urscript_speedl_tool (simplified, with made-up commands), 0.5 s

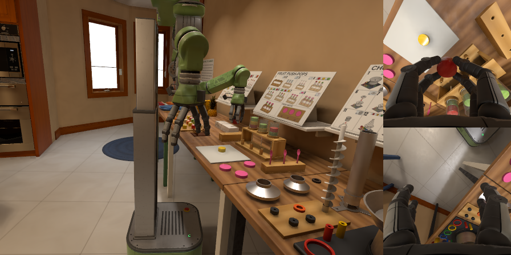R -4 177 621, 0 100 0, 65 0 76, 126, tips 18 -74 147, 18 74 147, -18 74 147, -18 -74 147. L 261 241 1182, 0 100 0, 49 0 87, 22, tips 19 18 146, 18 -20 146, -18 -19 146, -18 19 146. Base. Camera 415, 1 24 97, 100 -5 0

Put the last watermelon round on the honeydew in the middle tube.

right: speedl(in_tool([0.000, 0.001, 0.000, 0.00, 0.00, 0.00]), a=5)
right: rq_move(0)
right: set_thumb([0.000, 0.000, 0.000])
right: set_index([0.000, 0.000, 0.000])
right: set_middle([0.000, 0.000, 0.000])
right: set_ring([0.000, 0.000, 0.000])
left: speedl(in_tool([-0.174, 0.099, -0.115, 0.00, 0.01, -0.33]), a=5)
left: rq_move(242)
left: set_thumb([0.000, 0.000, 0.000])
left: set_index([0.000, 0.002, 0.000])
left: set_middle([0.000, 0.000, 0.000])
left: set_ring([0.000, 0.000, 0.000])
set_base([0.000, 0.000, 0.000])
